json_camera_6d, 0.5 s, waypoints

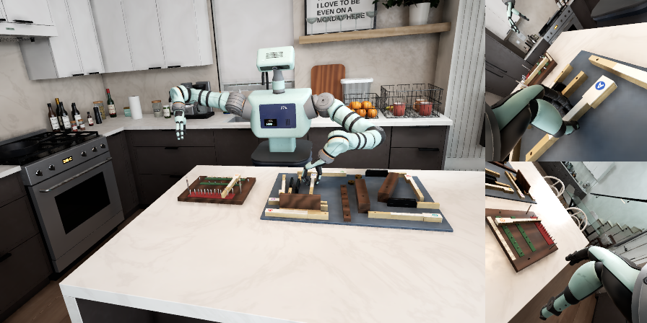R -277 -122 1430, 8 94 33, -2 33 -94, 81, tips 13 -10 103, 20 89 104, 5 90 105. L 287 86 1271, 8 94 33, 96 1 -26, 18, tips 13 -24 105, 20 -55 105, 5 -55 105. Base. Camera 1450, -8 -94 -33
{"right": {"position": [-0.277, -0.122, 1.430], "rotation": [0.997, -0.066, -0.044, -0.020, 0.328, -0.945], "gripper": 0.081, "thumb": [0.013, -0.010, 0.103], "index": [0.020, 0.089, 0.104], "middle": [0.005, 0.090, 0.105]}, "left": {"position": [0.287, 0.086, 1.271], "rotation": [0.252, -0.334, 0.908, 0.965, 0.011, -0.264], "gripper": 0.018, "thumb": [0.013, -0.024, 0.105], "index": [0.020, -0.055, 0.105], "middle": [0.005, -0.055, 0.105]}, "base": [0.000, 0.000, 0.000]}

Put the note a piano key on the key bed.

{"right": {"position": [-0.277, -0.121, 1.430], "rotation": [0.997, -0.067, -0.045, -0.020, 0.328, -0.945], "gripper": 0.081, "thumb": [0.012, -0.010, 0.103], "index": [0.020, 0.089, 0.104], "middle": [0.006, 0.090, 0.105]}, "left": {"position": [0.287, 0.086, 1.271], "rotation": [0.252, -0.333, 0.909, 0.965, 0.010, -0.263], "gripper": 0.008, "thumb": [0.013, -0.029, 0.105], "index": [0.020, -0.051, 0.105], "middle": [0.005, -0.050, 0.105]}, "base": [0.000, 0.000, 0.000]}
